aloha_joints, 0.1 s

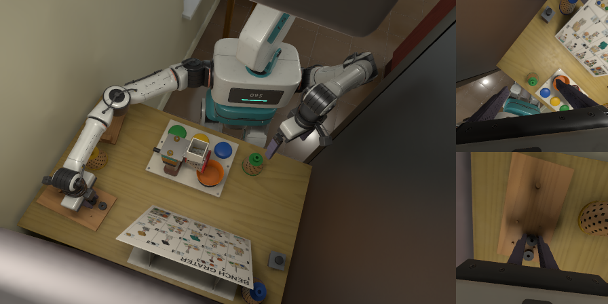R joints 107 58 -117 43 -75 88 -88, 502 -605 25, 0 0 -100, -94 34 0, 29. L joints 151 8 -117 63 -30 107 -101, 400 60 359, 0 0 -100, 50 -87 0, 128. Torso joints 329. Base. Camera 790 -242 1171, -40 13 -91, 2 99 13
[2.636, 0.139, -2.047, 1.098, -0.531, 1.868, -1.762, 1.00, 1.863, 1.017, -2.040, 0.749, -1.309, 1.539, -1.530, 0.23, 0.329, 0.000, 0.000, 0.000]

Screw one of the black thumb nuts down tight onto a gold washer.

[2.637, 0.140, -2.047, 1.099, -0.531, 1.868, -1.762, 1.00, 1.875, 1.015, -2.038, 0.746, -1.314, 1.552, -1.530, 0.13, 0.329, 0.000, 0.000, 0.000]
